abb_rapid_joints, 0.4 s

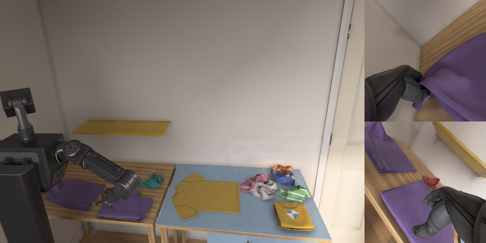R joints -53 66 -18 129 -43 -34 90, 239 -270 892, 17 4 -98, 96 21 18, 57, tips 13 4 104, 18 74 106, 4 74 105, -11 75 102, -23 76 91. L joints -8 26 -7 104 3 -54 34, 458 310 874, 9 2 -100, -96 -25 -9, 2, tips 13 -37 103, 18 -51 105, 4 -51 104, -10 -48 102, -23 -48 92. Torso joints 880. Base. Camera -989 -876 1906, 93 12 -36, 11 -99 -5
T_ROB_R: MoveAbsJ [-53.1,65.5,-17.8,128.9,-43.5,-33.5,90.0], vmax, fine, tool0;
T_ROB_R: g_MoveTo 57.3;
T_ROB_R: Set_thumb [12.7,4.3,104.4];
T_ROB_R: Set_index [17.6,74.4,105.5];
T_ROB_R: Set_middle [3.7,74.1,104.9];
T_ROB_R: Set_ring [-10.9,74.8,102.1];
T_ROB_R: Set_little [-23.3,76.4,91.2];
T_ROB_L: MoveAbsJ [-8.5,26.3,-6.8,103.7,2.9,-53.9,33.6], vmax, fine, tool0;
T_ROB_L: g_MoveTo 1.7;
T_ROB_L: Set_thumb [13.2,-37.0,103.1];
T_ROB_L: Set_index [18.0,-51.2,105.0];
T_ROB_L: Set_middle [3.9,-51.4,104.1];
T_ROB_L: Set_ring [-10.4,-47.8,102.1];
T_ROB_L: Set_little [-22.9,-48.1,91.8];
Set_torso [879.7];
Set_base [0.0,0.0,0.0];

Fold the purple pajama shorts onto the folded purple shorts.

T_ROB_R: g_MoveTo 57.6;
T_ROB_R: Set_thumb [12.8,4.1,104.4];
T_ROB_R: Set_index [17.5,74.8,105.5];
T_ROB_R: Set_middle [3.7,74.3,105.0];
T_ROB_R: Set_ring [-10.9,74.9,102.1];
T_ROB_R: Set_little [-23.3,76.5,90.8];
T_ROB_L: MoveAbsJ [-7.6,20.6,-8.5,113.5,-6.3,-63.5,36.7], vmax, fine, tool0;
T_ROB_L: g_MoveTo 0.0;
T_ROB_L: Set_thumb [18.5,-68.8,82.1];
T_ROB_L: Set_index [16.5,-31.4,96.1];
T_ROB_L: Set_middle [4.2,-42.7,100.2];
T_ROB_L: Set_ring [-10.0,-47.2,101.7];
T_ROB_L: Set_little [-22.9,-48.0,91.8];
